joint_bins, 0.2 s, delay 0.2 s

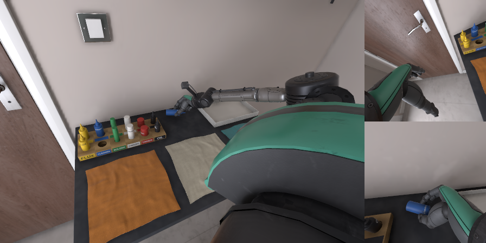R joints 51 88 -73 81 71 -14 74, 518 -583 45, 43 35 -83, 63 -78 0, 24, tips 15 25 124, 24 64 126, 7 65 125, -10 41 58, -21 40 52. L joints 73 39 -65 124 43 -98 71, 461 64 192, 0 0 -100, -100 0 0, 96, tips 15 12 123, 21 -106 124, 4 -106 125, -13 -107 122, -28 -104 102. Torso joints 259. Base. Head -50 35. Camera 104 -68 523, 45 -63 -63, -76 -64 8

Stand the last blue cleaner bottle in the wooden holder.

130 132 132 137 111 115 127 26 128 128 128 128 128 128 128 128 128 127 129 128 128 129 127 128 128 128 128 128 128 128 255 128 128 128 128 128 128 128 128 128 128 128 128 128 128 128 128 128 128 128 128 128
